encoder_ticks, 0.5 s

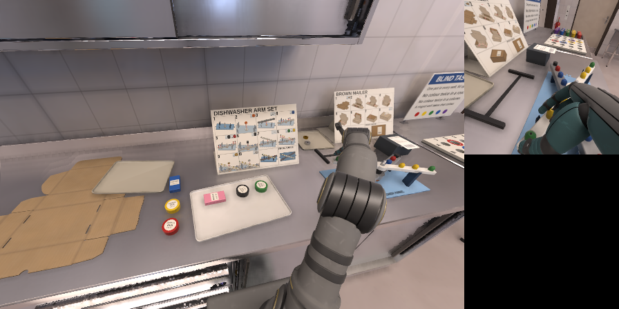R joints 41 27 -5 75 -12 34 71, 492 -432 135, 57 -1 -82, -10 -99 -6, 31, tips 13 10 105, 13 68 106, 5 38 59. Torso joints 462. Base. Camera 24 141 564, 78 -16 -61, -20 -98 0
2515,2355,1988,2897,1912,2430,2857,31,13,10,105,13,68,106,5,38,59,462,0,0,2048

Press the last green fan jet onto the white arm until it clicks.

2515,2444,1958,2736,1928,2589,2934,50,13,-4,105,12,82,106,5,36,62,462,0,0,2048
